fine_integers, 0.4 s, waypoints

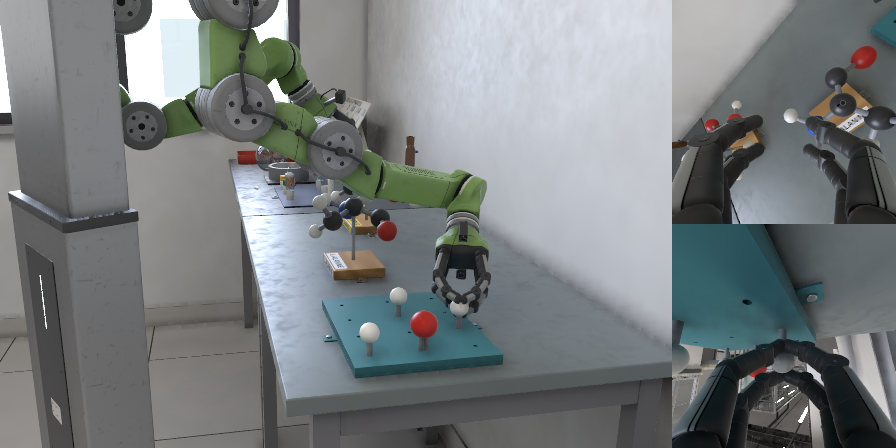R 348 -435 41, -64 -53 -56, 63 -77 0, 0, tips 20 -4 144, 18 5 146, -18 5 143, -18 -5 143. L 485 8 221, 52 -25 -82, -84 -34 -43, 47, tips 18 31 146, 18 -31 146, -18 -31 146, -18 31 146. Base. Camera -464 -1068 444, 63 73 -26, 76 -65 0
34774,-43549,4133,23761,8522,-12672,0,1952,-430,14402,1842,493,14554,-1842,469,14339,-1842,-516,14347,48492,794,22120,-23107,17316,-8971,4673,1826,3125,14638,1842,-3147,14628,-1842,-3106,14632,-1842,3140,14640,0,0,0

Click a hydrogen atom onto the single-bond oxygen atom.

35000,-43233,7065,23934,8811,-12473,0,1859,-503,14677,1842,606,14656,-1842,523,14622,-1842,-627,14650,48488,825,22121,-23106,17316,-8970,4688,1790,3192,14614,1842,-3137,14634,-1842,-3155,14629,-1842,3129,14647,10,22,6
